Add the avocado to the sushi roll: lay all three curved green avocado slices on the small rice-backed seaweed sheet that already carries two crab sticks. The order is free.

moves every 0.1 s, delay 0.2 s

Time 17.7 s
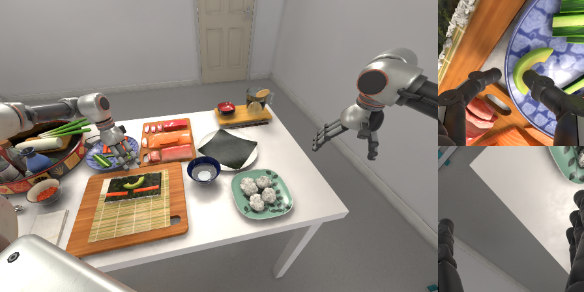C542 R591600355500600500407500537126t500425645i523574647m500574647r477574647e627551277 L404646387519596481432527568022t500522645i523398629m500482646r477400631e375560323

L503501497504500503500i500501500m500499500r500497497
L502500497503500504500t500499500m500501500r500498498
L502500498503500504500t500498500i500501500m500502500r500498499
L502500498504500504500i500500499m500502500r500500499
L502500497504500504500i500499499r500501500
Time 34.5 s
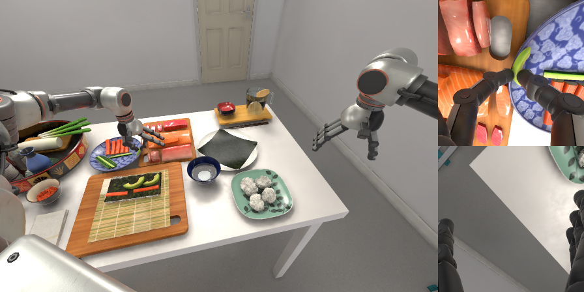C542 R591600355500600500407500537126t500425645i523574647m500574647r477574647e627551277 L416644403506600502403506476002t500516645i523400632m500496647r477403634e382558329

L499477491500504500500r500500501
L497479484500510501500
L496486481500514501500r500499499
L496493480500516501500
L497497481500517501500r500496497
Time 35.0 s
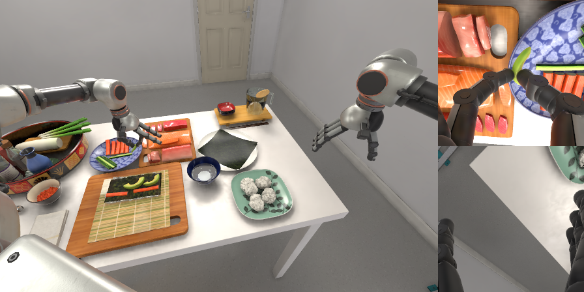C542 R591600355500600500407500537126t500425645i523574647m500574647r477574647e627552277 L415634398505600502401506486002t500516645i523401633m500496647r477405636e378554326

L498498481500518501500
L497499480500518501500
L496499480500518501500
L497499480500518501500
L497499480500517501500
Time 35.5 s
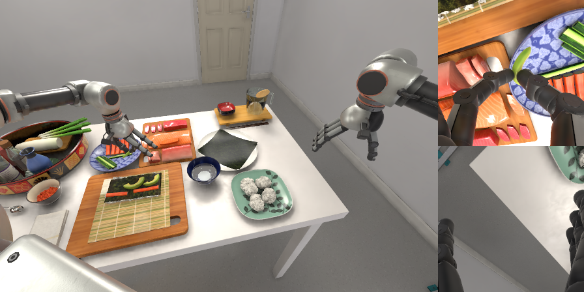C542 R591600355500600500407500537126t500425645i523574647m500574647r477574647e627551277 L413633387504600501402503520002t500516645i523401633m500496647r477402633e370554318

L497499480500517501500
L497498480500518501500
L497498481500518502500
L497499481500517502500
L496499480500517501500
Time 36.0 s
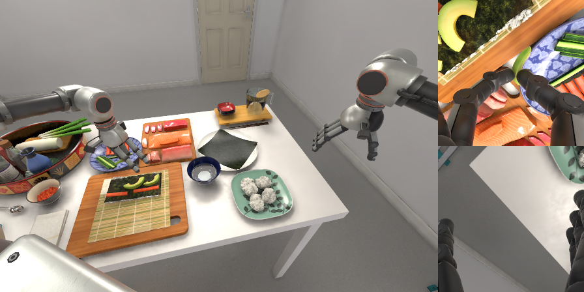C542 R591600355500600500407500537126t500425645i523574647m500574647r477574647e627551277 L411632375502600501415501553002t500516645i523401633m500496647r477402633e364555309

L497499480500517501500
L497500480500518501500
L497501480499517501500
L497506483500511501500
L498510486500506500500
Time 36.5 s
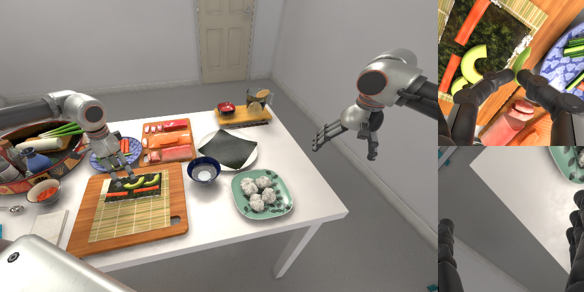C542 R591600355500600500407500537126t500425645i523574647m500574647r477574647e627551277 L410631364500600502438498578002t500516645i523401633m500496647r477402633e359556301

L498507492
hold
hold
hold
L502505499
L504510497
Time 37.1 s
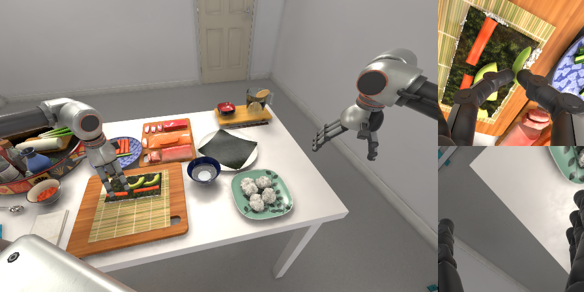C542 R591600355500600500407500537126t500425645i523574647m500574647r477574647e627551277 L409634359499600501445498583002t500516645i523401633m500496647r477402633e357557296

L504512497500501500500
L503512497
L502512496
L500512495
L500510495
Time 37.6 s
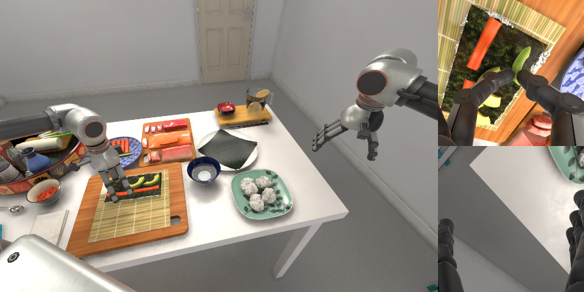C542 R591600355500600500407500537126t500425645i523574647m500574647r477574647e627551277 L410639358499600501445498584002t500516645i523401633m500496647r477402633e357558298

L501508495
L501505497
hold
hold
hold
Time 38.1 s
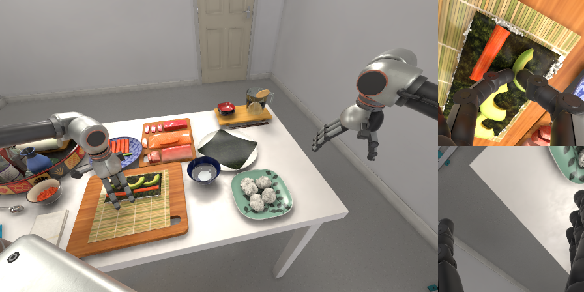C542 R591600355500600500407500537126t500425645i523574647m500574647r477574647e627551277 L411644356499600501445498584001t500515645i523401633m500496647r477402633e358558298

Lt500501500i500499499m500498499r500499499
Lt500504500i500497498m500490500r500497497
Lt500507500i500496496m500484500r500496496
Lr500496496
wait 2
Lm500498500
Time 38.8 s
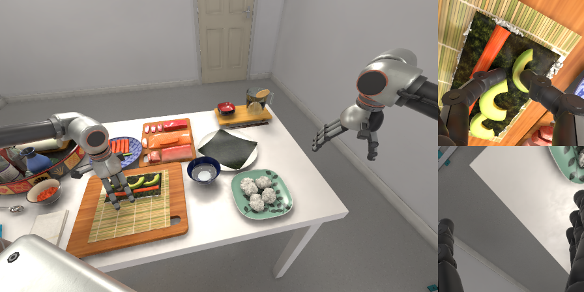C542 R591600355500600500407500537126t500425645i523574647m500574647r477574647e627551277 L411644356499600501445498584018t500520645i523399630m500484646r477402633e357558298

hold
Lr500496496
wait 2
L500498500
L500490500
L500480499r500496496
L499468495e495503486
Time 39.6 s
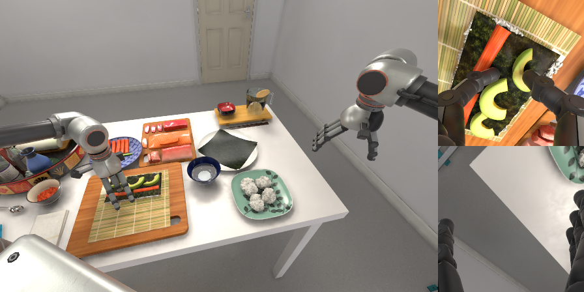C542 R591600355500600500407500537126t500425645i523574647m500574647r477574647e627551277 L411643356499600501445499584025t500522645i523397629m500480646r477403634e357558298

L497460488e492505479
L494460479e490508473
L491463473r500496497
L491469472
L492474473
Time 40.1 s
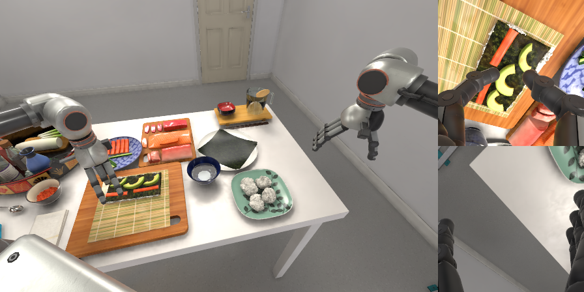C542 R591600355500600500407500537126t500425645i523574647m500574647r477574647e627551277 L409624349499600502445498584025t500522645i523397629m500480646r477403634e354560288

L493479478r500496496
L495484483r500496497
L498491490
hold
hold
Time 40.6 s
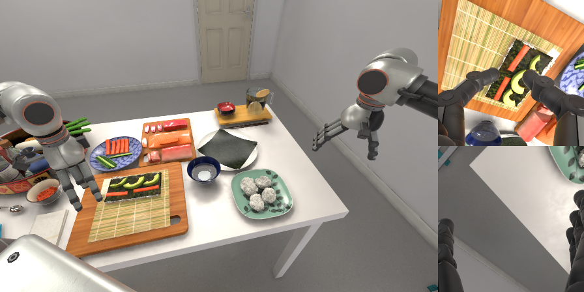C542 R591600355500600500407500537126t500425645i523574647m500574647r477574647e627551277 L405612337499600502445498584025t500522645i523397629m500480646r477399631e350563275

hold
hold
hold
hold
hold
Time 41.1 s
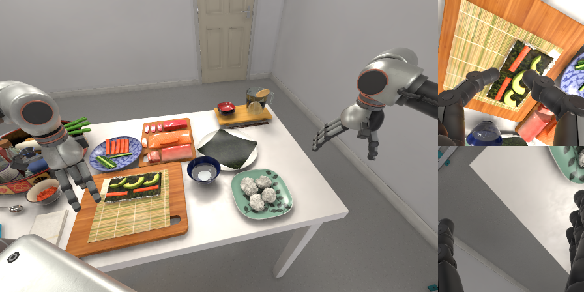C542 R591600355500600500407500537126t500425645i523574647m500574647r477574647e627551277 L405611336499600501445498584025t500522645i523397629m500480646r477397629e350563274

hold
hold
hold
hold
hold
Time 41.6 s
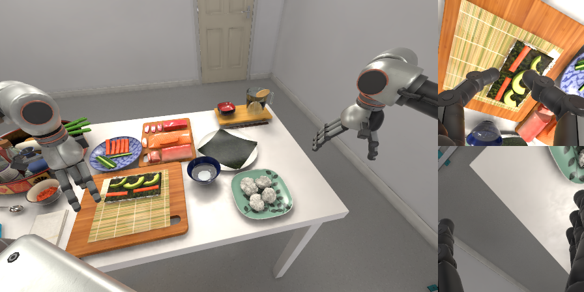C542 R591600355500600500407500537126t500425645i523574647m500574647r477574647e627551277 L405611336499600501445498584025t500522645i523397629m500480646r477397629e350563274

done
